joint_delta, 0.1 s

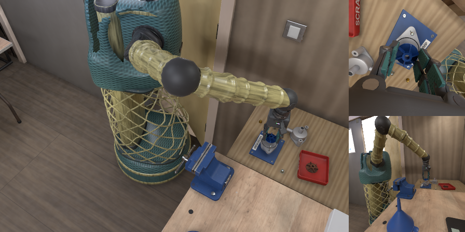R joints 140 48 23 109 -65 -58 -51, 691 -381 97, 1 1 -100, -100 6 -1, 43. Torso joints 613. Base. Camera 468 -1265 1199, -15 62 -77, 97 23 0

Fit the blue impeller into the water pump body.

R497499499500499504501490 B500500500
